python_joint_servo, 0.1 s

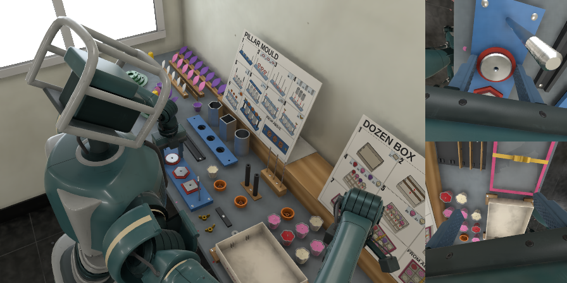R joints 138 74 -128 108 -76 95 -79, 395 -387 232, 0 0 -100, -94 -34 0, 110. L joints 98 81 -122 134 -107 71 -35, 297 309 30, 1 0 -100, 100 0 1, 58. Torso joints 366. Base. Camera -45 -651 992, 35 66 -66, 88 -48 -1
right.servo_j([2.417, 1.283, -2.235, 1.883, -1.319, 1.654, -1.386])
right.gripper.move(0.110)
left.servo_j([1.702, 1.407, -2.132, 2.331, -1.869, 1.237, -0.604])
left.gripper.move(0.058)
torso.move(0.366)
base.move(0.000, 0.000, 0.000)

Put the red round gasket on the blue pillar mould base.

left.servo_j([1.695, 1.402, -2.134, 2.328, -1.876, 1.230, -0.601])
left.gripper.move(0.048)
